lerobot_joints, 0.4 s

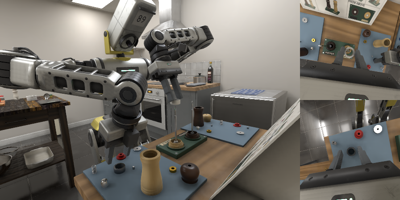R joints 94 39 -104 89 -70 98 -138, 407 -205 58, -42 -5 -91, -11 99 -1, 46. L joints 117 16 -98 109 -90 85 99, 418 6 192, 42 4 -91, 11 -99 0, 32. Torso joints 383. Base. Camera 792 -356 284, -81 56 -19, 58 81 -5
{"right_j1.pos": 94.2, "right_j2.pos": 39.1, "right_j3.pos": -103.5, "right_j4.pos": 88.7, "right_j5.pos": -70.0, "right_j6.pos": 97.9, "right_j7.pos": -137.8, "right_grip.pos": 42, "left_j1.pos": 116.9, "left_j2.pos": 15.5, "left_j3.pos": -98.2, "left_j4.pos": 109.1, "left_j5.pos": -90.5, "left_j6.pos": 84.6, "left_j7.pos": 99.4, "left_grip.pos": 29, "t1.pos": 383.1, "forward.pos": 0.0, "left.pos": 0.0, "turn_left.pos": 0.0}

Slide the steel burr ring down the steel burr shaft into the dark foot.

{"right_j1.pos": 92.4, "right_j2.pos": 38.8, "right_j3.pos": -104.0, "right_j4.pos": 88.2, "right_j5.pos": -71.3, "right_j6.pos": 96.3, "right_j7.pos": -138.2, "right_grip.pos": 42, "left_j1.pos": 115.3, "left_j2.pos": 15.4, "left_j3.pos": -99.6, "left_j4.pos": 109.9, "left_j5.pos": -92.6, "left_j6.pos": 83.4, "left_j7.pos": 100.5, "left_grip.pos": 24, "t1.pos": 383.0, "forward.pos": 0.1, "left.pos": 0.0, "turn_left.pos": 0.0}
